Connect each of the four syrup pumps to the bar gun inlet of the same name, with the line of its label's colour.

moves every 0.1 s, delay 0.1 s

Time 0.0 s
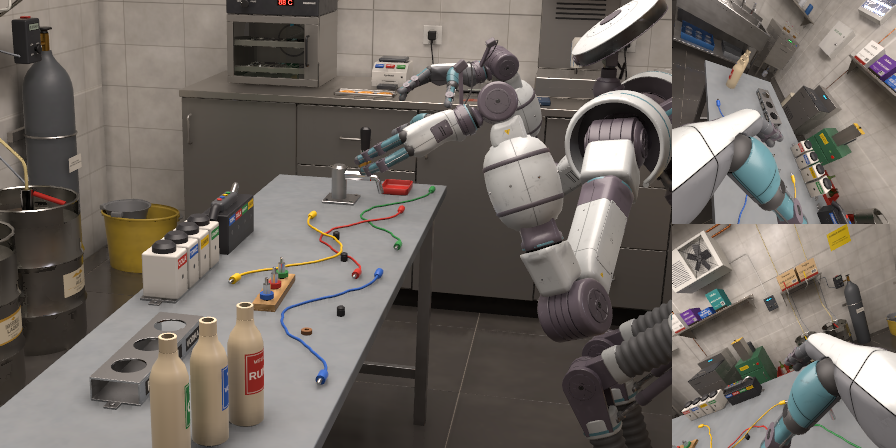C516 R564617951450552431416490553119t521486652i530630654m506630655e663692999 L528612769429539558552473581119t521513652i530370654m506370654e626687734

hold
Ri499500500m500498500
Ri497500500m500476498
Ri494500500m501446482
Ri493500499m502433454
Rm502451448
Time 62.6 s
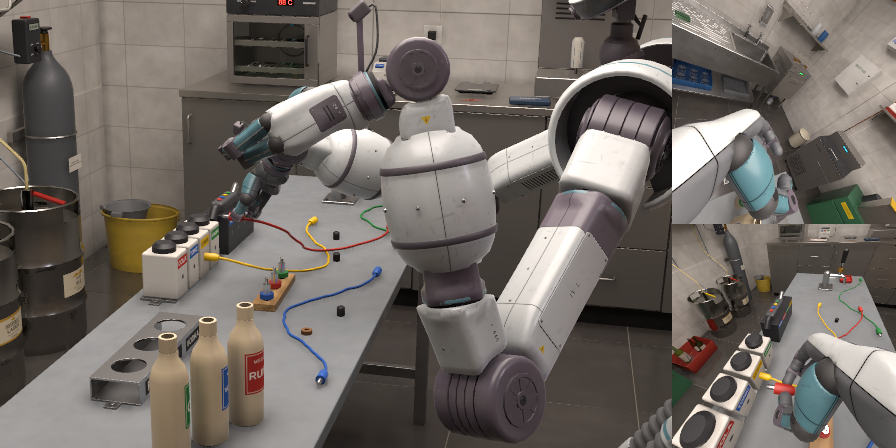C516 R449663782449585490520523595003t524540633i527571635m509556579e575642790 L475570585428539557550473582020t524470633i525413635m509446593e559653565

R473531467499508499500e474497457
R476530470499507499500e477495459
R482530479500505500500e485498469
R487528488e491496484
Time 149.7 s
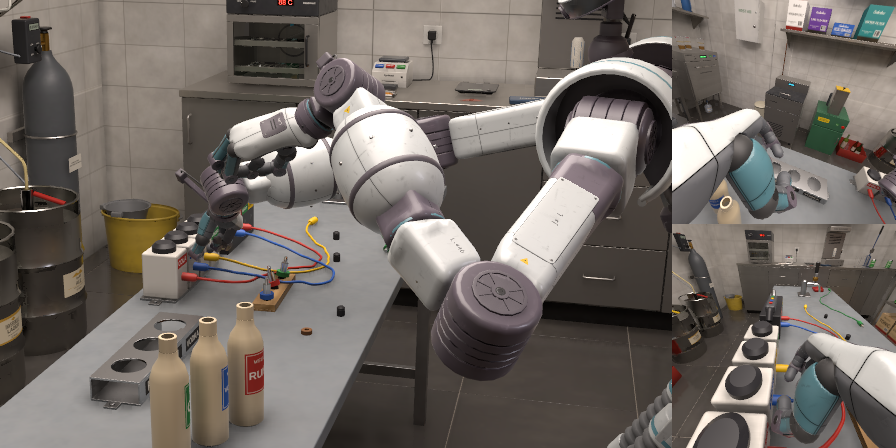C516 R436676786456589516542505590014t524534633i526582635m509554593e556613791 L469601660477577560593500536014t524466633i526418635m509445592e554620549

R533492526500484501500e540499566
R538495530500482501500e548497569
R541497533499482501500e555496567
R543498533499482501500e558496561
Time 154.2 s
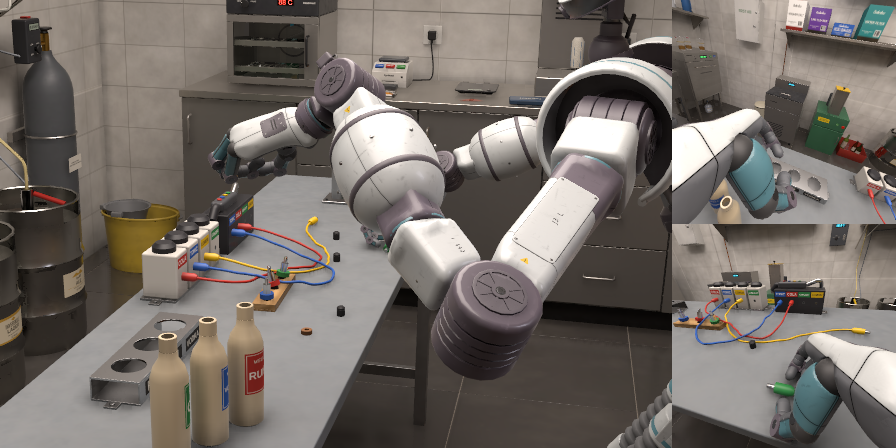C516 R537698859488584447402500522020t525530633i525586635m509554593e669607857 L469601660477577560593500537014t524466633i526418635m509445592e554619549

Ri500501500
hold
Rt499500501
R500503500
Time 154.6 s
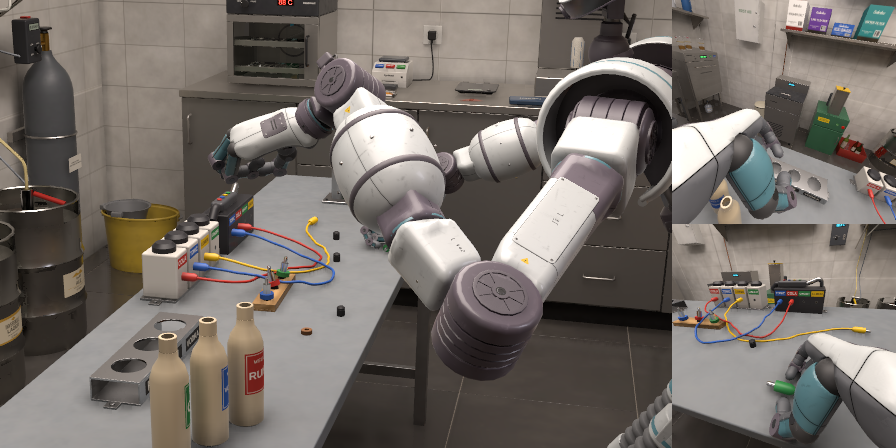C516 R537698858488584447402500522020t525530632i525586635m509554593e669607857 L469601660477577560593500537014t524466633i526418635m509445592e554620549

R500504500
R500505499t499499501
Rt498499501
hold
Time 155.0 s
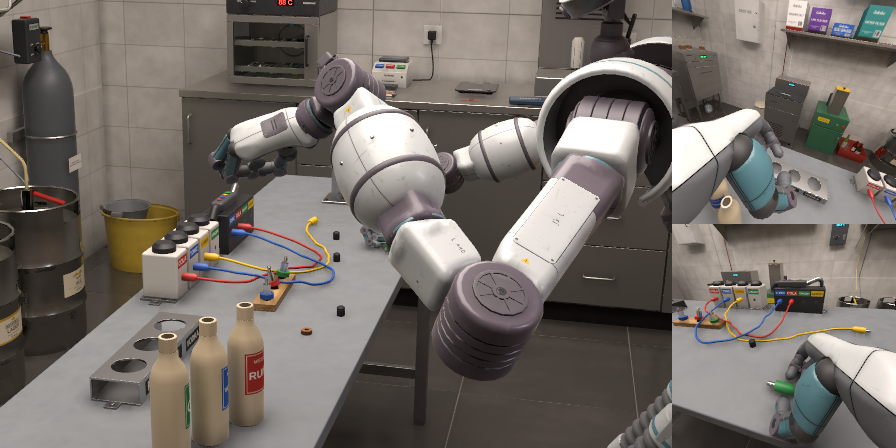C516 R537698859488584447402500522020t525530633i525586635m509554593e669607857 L469601660477577560593500537014t524466633i526418635m509445592e554619549

Rt498499502
Rt499500502i500500501
R500504499499500500500t499504501i500496501
R500503499498500501500
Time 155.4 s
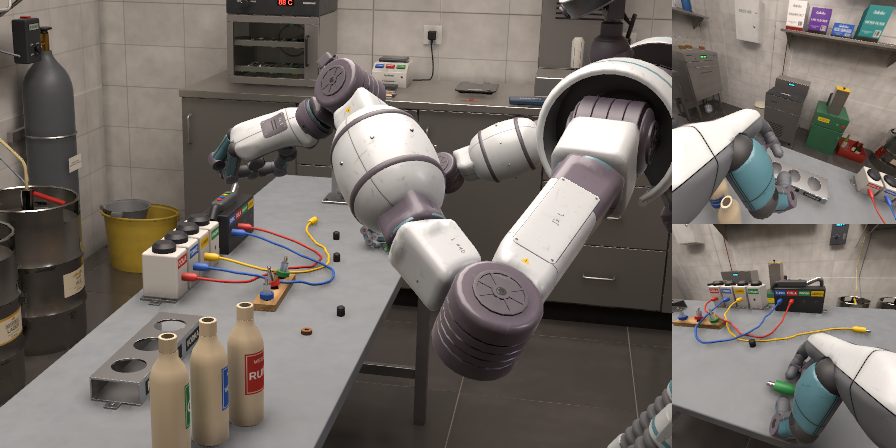C516 R538698859488584447402500522020t525530633i525586635m509554593e669607857 L469601660477577560593500537014t524466633i526418635m509445592e554620549

R499503499498500501500t499504500i500495500
Ri501495500
R500503500t499502500i501495500
Rt499502500i501495500
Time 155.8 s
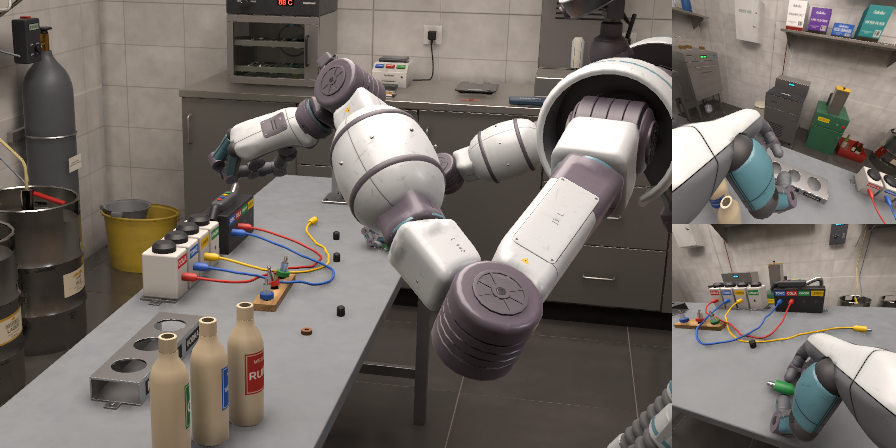C516 R537698858488583445402500522013t525534633i526580635m509554593e669608857 L469601660477577560593500537014t524466633i526418635m509445592e554619549

Rt499503500i501495500
Rt498503500i500495500
Rt499503500i500495500
Rt498504500i500495500
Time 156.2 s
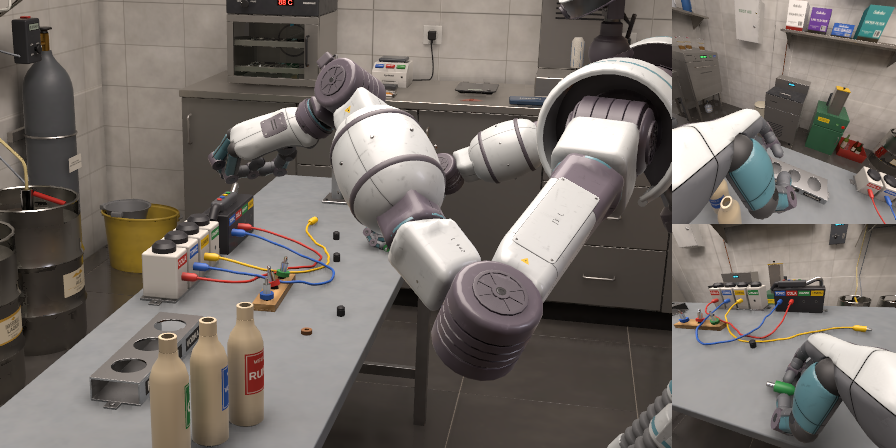C516 R537698858488583445402500522007t525537633i527574636m509554593e669608857 L469601660477577560593500537014t524466633i526418635m509445592e554619549

Ri500501500
Rt499506498i501493497m500500499
Rt501515494i503485492m500500496
R500502500t502521490i505478487
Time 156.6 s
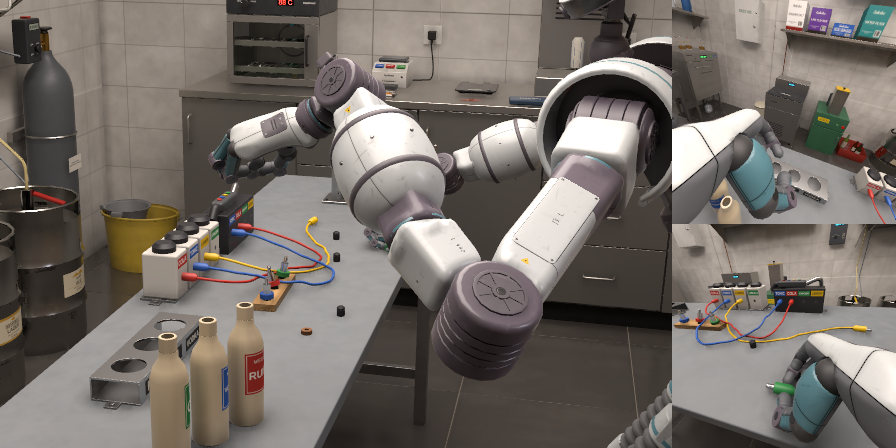C516 R537698858488583445402500522004t525539633i527572635m509554592e669608857 L469601660477577560593500537014t524466633i526418635m509445592e554619549

R500498500m500500496
R500493500t501521490i504480488m500500496
R500485500t502520491i504481489m500500496
R500479500t502516493i503485492m500500496
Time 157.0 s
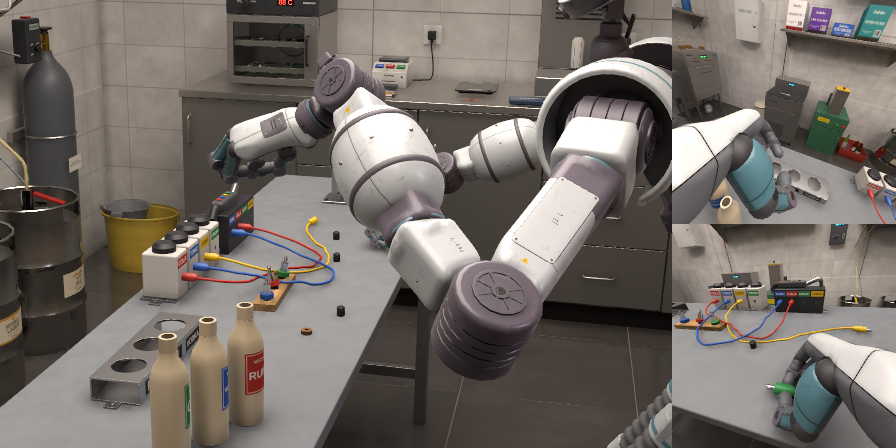C516 R537696858488583445402500522003t524540633i527570635m509554587e670607857 L469601660477577560593500537014t524466633i526418635m509445592e554619549

R500476500t502512495i502488494m500500496
R500476500t502510496i502491496m500500496e504487502
R500485500m500500496
R500494501m500500497
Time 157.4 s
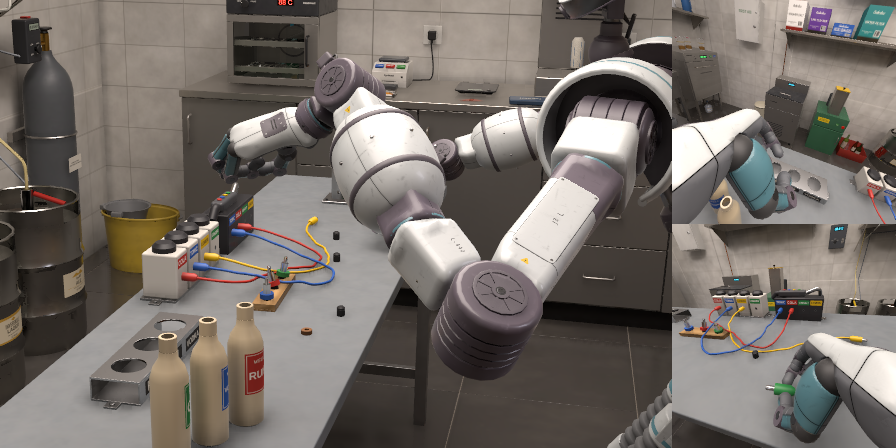C516 R537686858487583445402500522003t524539633i528571635m509554582e672602858 L469601660477577560593500537014t524466633i526418635m509445592e554619549

Rt502511495i501489494m500501498
Rt502510496i501490495
Rm500501499
hold
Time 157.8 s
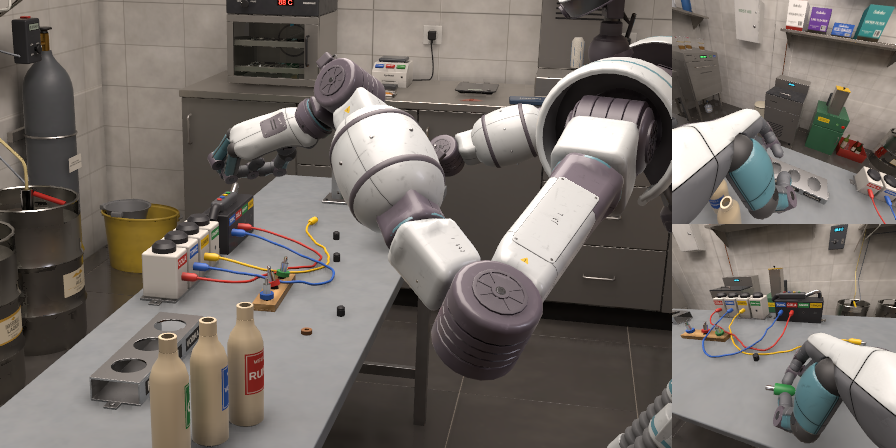C516 R537686858488583445402500522004t524539633i527571635m509555579e672602858 L469601660477577560593500537014t524466633i526418635m509445592e554619549

R499492496499503500500
R499480491499508499500
R499468487499512498500
R499463484499515498500t502513495i501488494
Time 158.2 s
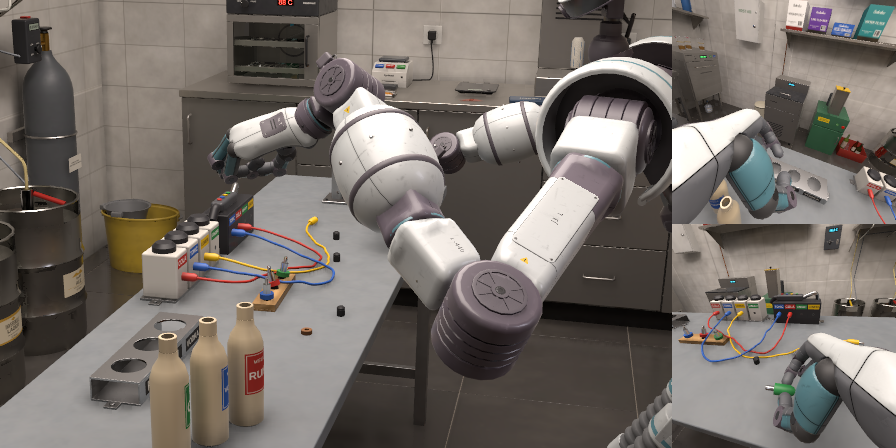C516 R537681856485582445404502529004t524539633i528571636m509556579e676597858 L469601660477577560593500537014t524466633i526418635m509445592e554619549

R497462482498516498500t502516493i502485492
R495464482498516497500t503518491i503484490
R493467481498516497500t503520490i504482489
R489471479498516497500t504522489i504480488
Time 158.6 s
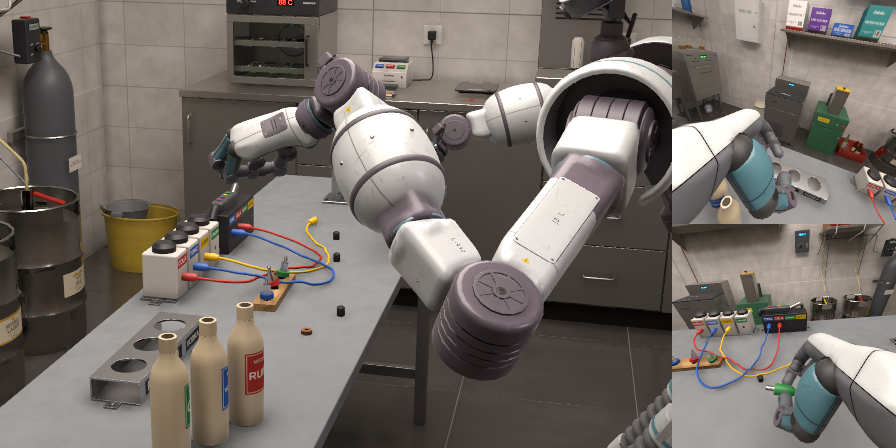C516 R535665849475582448414506551003t524539633i528570635m509556578e682590858 L469601660477577560593500537014t524466633i526418635m509445592e554619549

R487474477498516497500
R484478476498517497500e488494503
R481482475498518498500
R478488474498518498500
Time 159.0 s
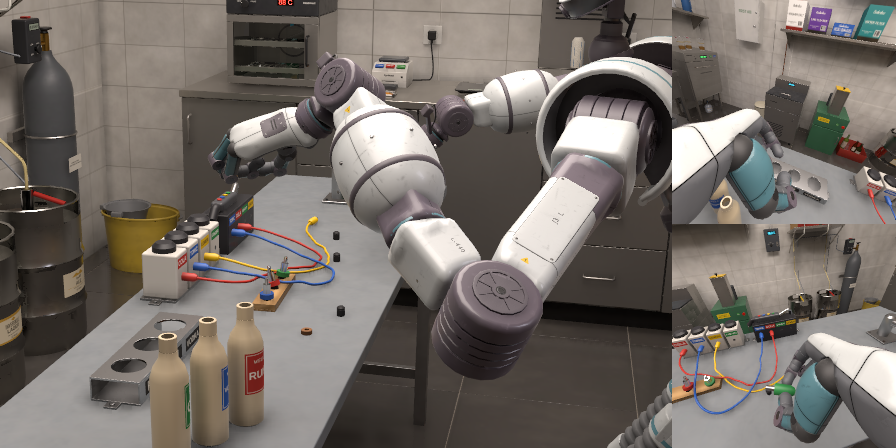C516 R529655839467582453429511570003t523539633i528570635m509556578e678588859 L469601660477577560593500537014t524466633i526418635m509445592e553619549

R475492473498519497500
R471495471498519497500
R469498469498519497500
R467501470498518497500e442508500
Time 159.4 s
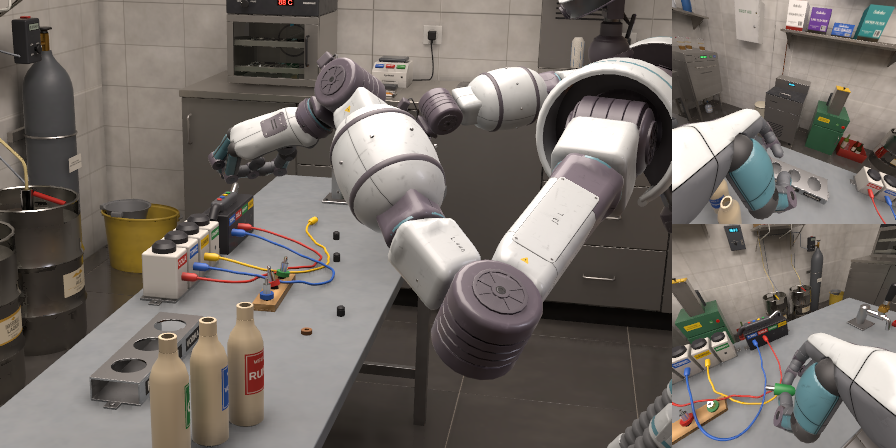C516 R518651828458582462451515586003t523539633i528570635m509556578e661591860 L469601660477577560593500537014t524466633i526418635m509445592e553619549

R465503472498518497500e438507497
R463506475498518497500e435508493
R461509479498519496500
R457513484499518496500
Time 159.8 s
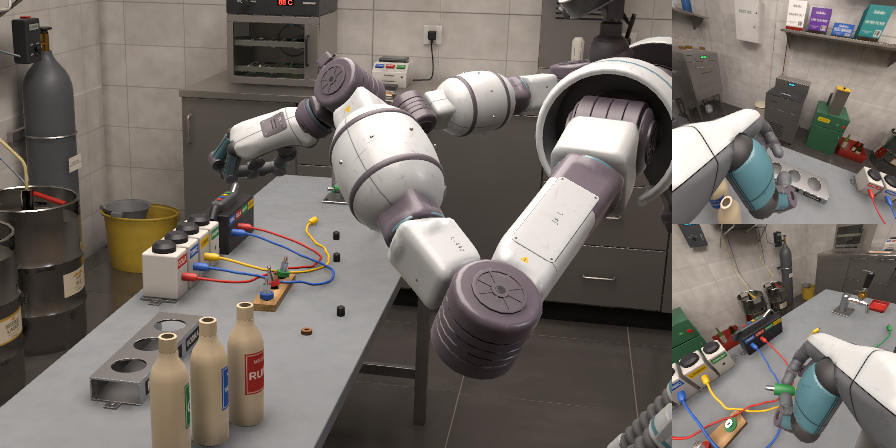C516 R503653817452583471476519595003t523539633i528570635m509556578e635595857 L469601660477577560593500537014t524466633i526418635m509445592e553619549

R453516488499517496500
R451520493498516497500e437511477
R450523499498515498500
R451524504499514498500
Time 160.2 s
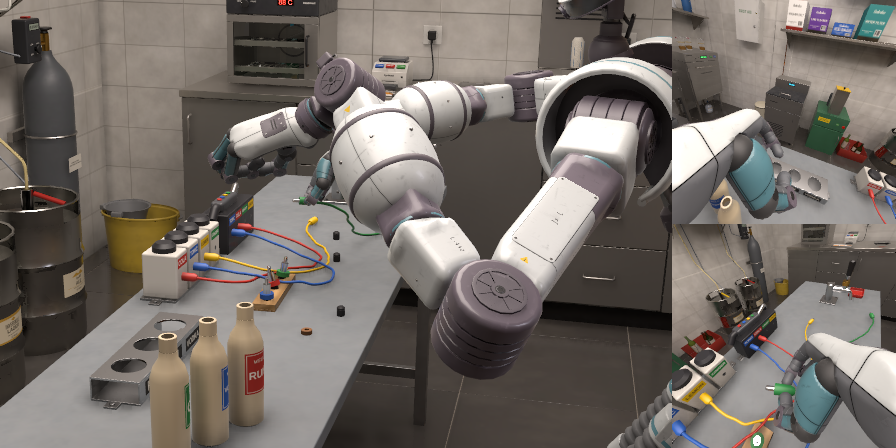C516 R483660813450584481501523597003t523539633i528570635m509556578e609600848 L469601660477577559593500537014t524466633i526418635m509445592e553619549

R452526505499514497500e448513469
R452525506499514498500e449511466
R453524506499514498500e450511463
R458524506499513498500e455512463
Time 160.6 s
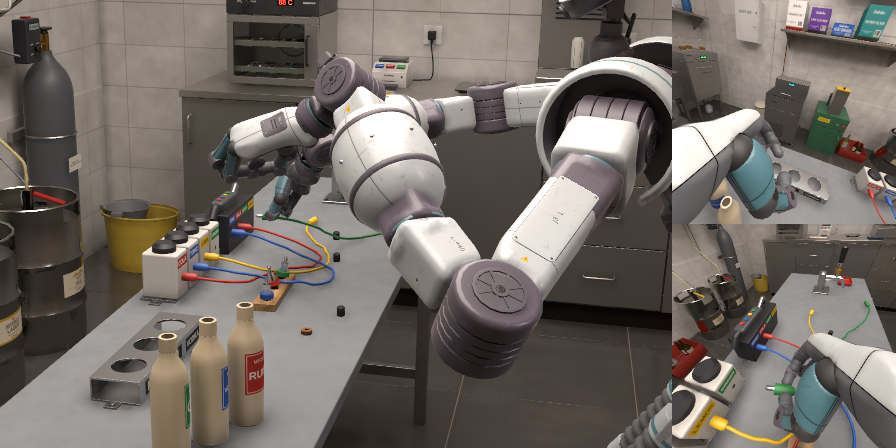C516 R463670816450586489521524595003t523539633i528570635m509556578e587605833 L469601660477577559593500537014t524466633i526418635m509445592e554619549

R465523505500512498500e460511464
R474524504500508499500e471511470
R482526503e482512478
R489527503e490513485
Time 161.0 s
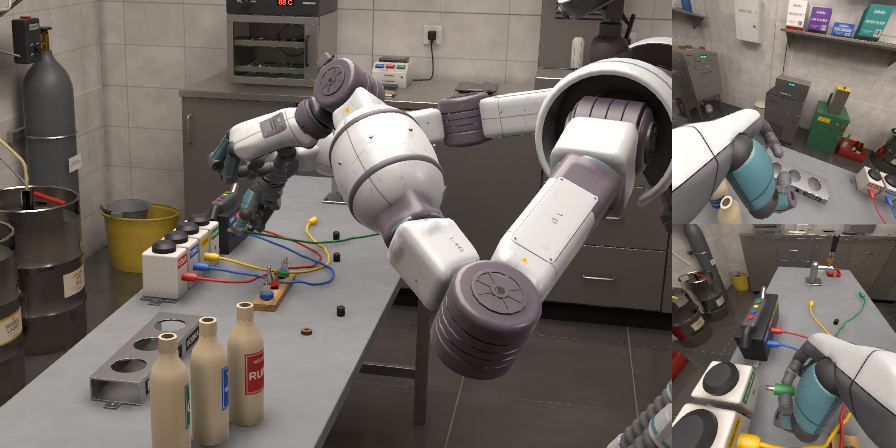C516 R449680817451587496535524590003t523539633i528570635m509556578e575610820 L469601660477577560593500537014t524466633i526418635m509445592e553619549

R494528502e494514489
R497519501e497509493
R499508501t505521489i503482489e499503498
hold
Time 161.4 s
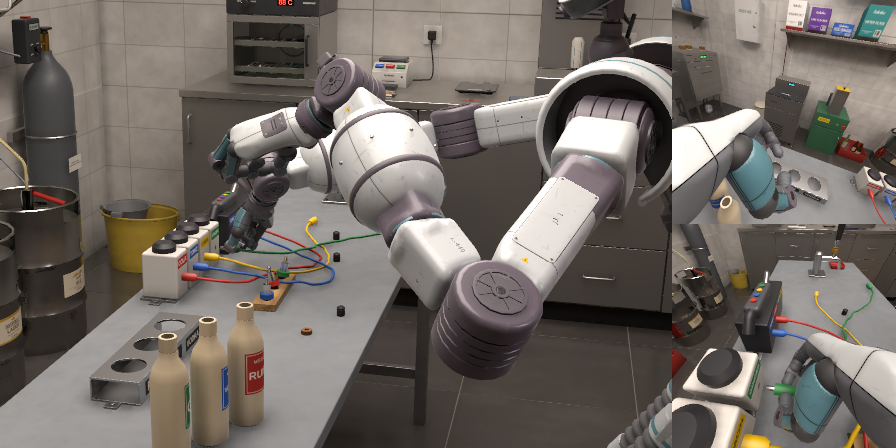C516 R446688818451587496535524591003t523539633i528570635m509556578e573613817 L469601660477577560593500537014t524466633i526418635m509445592e554619549

Rt505518491i503485491
Rt504514494i501488494m500501498
Rt503510495i501492496
Ri502492496m500500499
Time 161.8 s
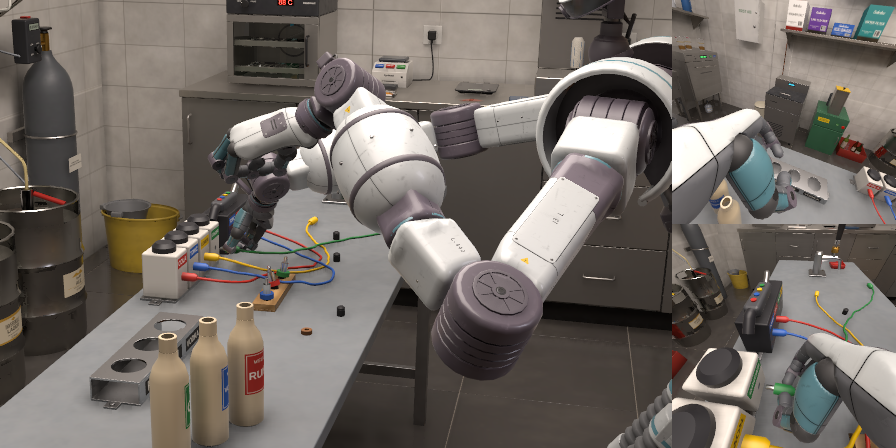C516 R447689818451587496535524591004t525539633i527570635m509556577e573613817 L469601660477577560593500537014t524466633i526418635m509445592e554619549

R500500500500501500500t502511496m500500501
hold
hold
hold
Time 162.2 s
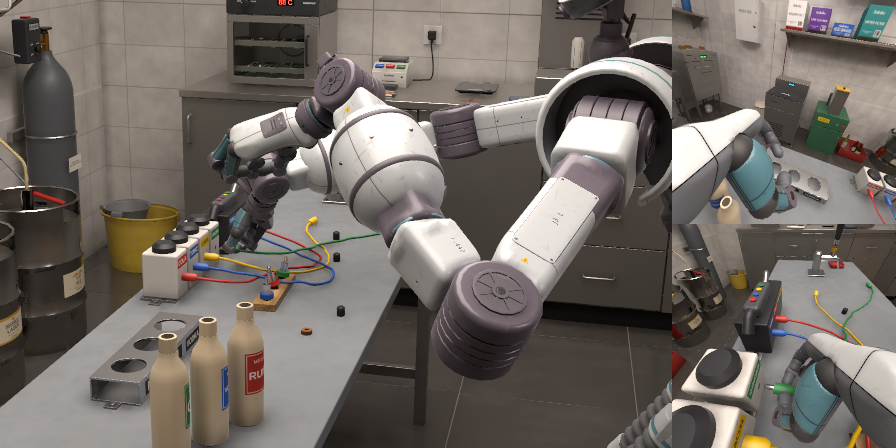C516 R447689818451587496536524590004t525539633i528571636m509556578e573613817 L469601660477577560593500537014t524466633i526418635m509445592e554619549

hold
R497499502500496500500
R495499503500494500500
R496499502500495500500
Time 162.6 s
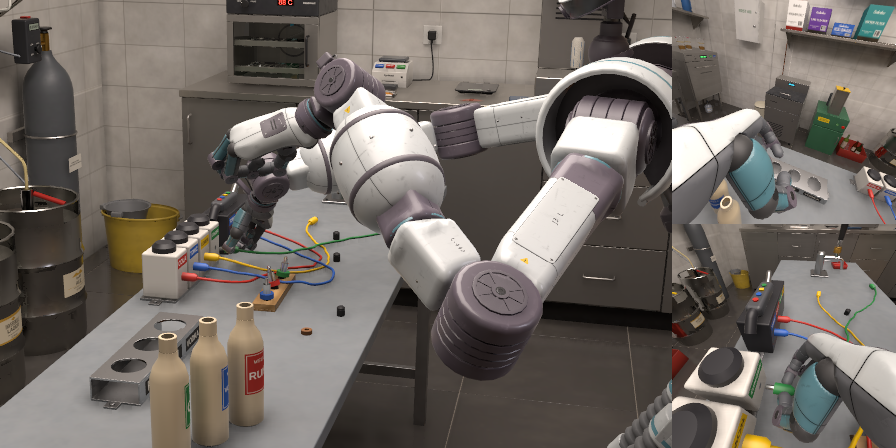C516 R445688819451587494532524592004t525539633i528571636m509557578e573613818 L469601660477577560593500537014t524466633i526418635m509445592e554619549

hold
hold
R499499500
R498499500
